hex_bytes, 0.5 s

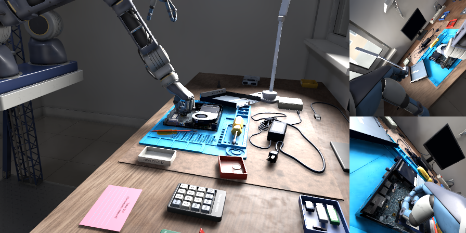R 42 347 967, 1 100 -1, 87 -2 -49, 0, tips 15 33 90, 17 42 90, 6 36 61, -8 34 54. L -54 35 1205, 0 100 0, -96 0 28, 81, tips 13 10 103, 18 -89 104, 3 -89 105, -11 -90 102. Camera 362, 1 35 94, 100 -2 0

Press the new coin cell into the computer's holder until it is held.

8037F888B815806806FFF81C89578A82178077E8008017CD8008017DB7FF8057FD800800800000800800800800800800800800800800800800
